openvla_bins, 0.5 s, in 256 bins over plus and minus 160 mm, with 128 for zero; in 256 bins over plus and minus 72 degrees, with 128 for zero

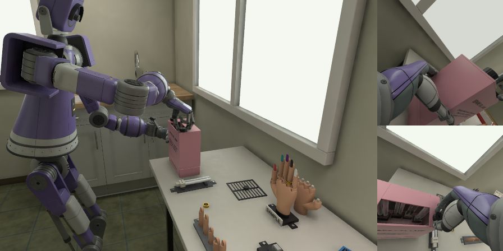R -23 9 1095, 0 94 33, 100 3 -8, 21, tips 15 25 125, 24 60 126, 6 61 126, -10 40 66. L -48 72 1290, 32 39 -86, -95 11 -30, 96, tips 14 15 122, 21 -107 124, 4 -99 125, -13 -99 122. Base. Camera 607, 0 -94 -33

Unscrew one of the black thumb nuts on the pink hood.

128 129 128 128 41 98 8 129 142 125 127 125 126 128 121 125 128 128 125 128 128 128 128 128 128 234 128 128 128 128 128 128 128 128 128 128 128 128 128 128 128
